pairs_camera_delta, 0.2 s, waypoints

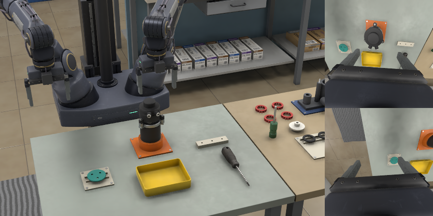R -373 -30 1752, 2 85 52, 95 -17 24, 110. L -18 -72 1821, 2 85 52, 95 -17 25, 110. Base. Camera 1146, -2 -85 -52

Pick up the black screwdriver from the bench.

R: position x=+0 y=-1 z=+0 rotation rx=-0.1 ry=+0.0 rz=+0.0 | L: position x=+0 y=-1 z=+0 rotation rx=-0.1 ry=+0.0 rz=+0.0 | base forward=+0 left=+0 turn_left=+0.0
